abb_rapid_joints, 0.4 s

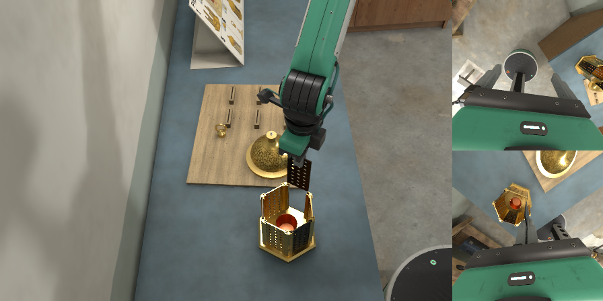R joints -3 121 -24 124 -76 52 -84, 381 -501 268, 0 -1 -100, -95 -30 0, 2. L joints 107 16 -94 102 -74 88 -95, 500 -27 400, 0 0 -100, 0 -100 0, 110. Torso joints 805. Base. Camera 788 -156 1026, -33 -50 -80, -75 65 -10
T_ROB_R: MoveAbsJ [-3.2,120.8,-23.7,124.4,-75.9,52.2,-83.9], vmax, fine, tool0;
T_ROB_R: g_MoveTo 1.7;
T_ROB_L: MoveAbsJ [107.1,16.1,-93.7,101.8,-73.8,87.7,-95.2], vmax, fine, tool0;
T_ROB_L: g_MoveTo 110.0;
Set_torso [805.4];
Set_base [0.0,0.0,0.0];

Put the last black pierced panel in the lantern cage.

T_ROB_R: MoveAbsJ [-3.8,120.3,-24.1,124.4,-77.1,51.5,-83.3], vmax, fine, tool0;
T_ROB_R: g_MoveTo 0.0;
Set_base [0.1,0.0,0.0];
